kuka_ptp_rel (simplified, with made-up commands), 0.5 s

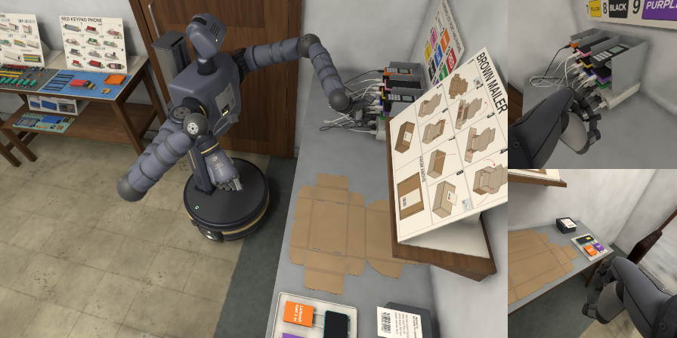R joints 82 86 -38 124 -101 104 -98, 419 -399 1040, 24 24 -94, 71 -70 0, 13, tips 17 28 106, 17 67 108, 6 43 74, -10 40 66, -22 39 60. L joints 111 13 -115 71 -103 98 -27, 676 161 914, 43 1 -90, 3 -100 0, 0, tips 18 -35 106, 18 -56 108, 6 -45 62, -10 -42 56, -22 -42 51. Torso joints 521. Base. Camera 768 -862 1804, -34 54 -77, 88 46 -6

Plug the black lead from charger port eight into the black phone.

R: PTP_REL {A1 -0.08, A2 0.14, A3 -0.04, A4 -0.13, A5 0.03, A6 -0.19, A7 -0.15}
R: GRIP(13.0)
L: PTP_REL {A1 6.39, A2 7.01, A3 -3.32, A4 -0.49, A5 6.17, A6 6.55, A7 0.27}
L: SET_thumb({thumb_x 0.9, thumb_y -8.0, thumb_z -6.4})
L: SET_index({index_x 1.6, index_y 6.5, index_z -6.0})
